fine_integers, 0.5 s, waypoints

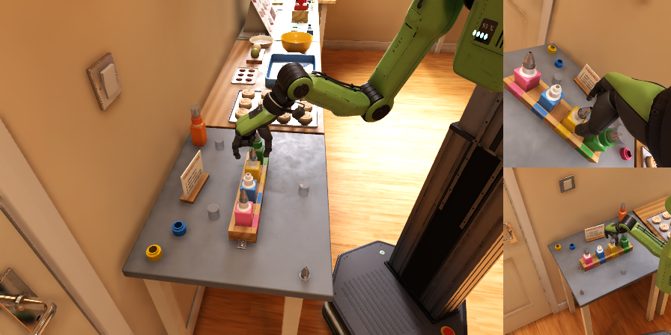R 506 -237 124, 0 0 -100, 96 -30 0, 39, tips 15 10 124, 15 84 126, 6 43 74, -10 41 66. Base. Camera 738 396 657, -26 -71 -65, -93 36 -2
50633,-23692,12392,-25271,-18626,13,3909,1512,957,12442,1547,8395,12583,591,4337,7393,-985,4054,6576,0,0,0

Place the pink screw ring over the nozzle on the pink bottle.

50080,-25677,16859,-26237,-17172,111,3907,1507,969,12444,1550,8417,12583,589,4341,7404,-988,4053,6587,-1,0,0
